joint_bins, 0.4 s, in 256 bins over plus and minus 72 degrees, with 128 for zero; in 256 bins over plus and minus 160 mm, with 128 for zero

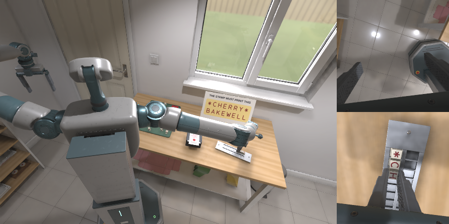R joints 107 114 -135 64 -83 60 -100, 108 -883 40, 0 0 -100, -79 61 0, 18. L joints -18 123 24 112 120 -81 32, 475 439 457, 0 0 -100, 0 -100 0, 128. Torso joints 794. Base. Camera -543 -174 1112, 72 -16 -67, -18 -98 4

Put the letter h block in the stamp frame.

129 128 126 127 129 127 128 0 128 128 128 128 128 128 128 255 128 128 128 128
